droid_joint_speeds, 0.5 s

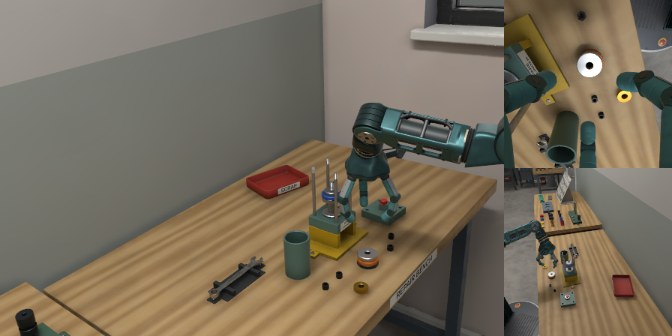R joints -45 2 97 -37 -84 -113, 365 194 136, -1 0 -100, -92 39 0, 70, tips 0 -45 152, 37 21 152, -37 21 152. Torso joints 845. Base. Camera -562 748 729, 87 -28 -41, -33 -94 -7

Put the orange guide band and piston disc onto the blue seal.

[-0.03, 0.03, -0.44, -0.08, 0.18, 0.47, 0.47, 0.000, 0.000, 0.000, 0.000, 0.000, 0.000, 0.000, 0.000, 0.000, 0.000, 0.000, 0.000, 0.000]
